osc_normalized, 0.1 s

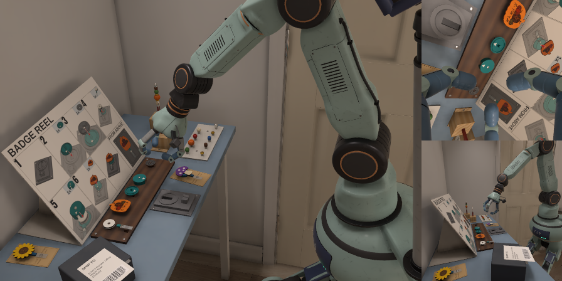R 455 -193 900, 47 -9 -88, 81 -35 47, 39, tips 0 -28 132, 23 14 132, -24 13 132. Camera 344 822 1578, -4 -84 -54, -100 7 -4

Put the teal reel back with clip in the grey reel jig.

[0.053, 0.015, -0.037, -0.027, 0.032, 0.049, 0.41, 0.000, 0.000, 0.000, 0.000, 0.000, 0.000, 0.000, 0.000, 0.000]
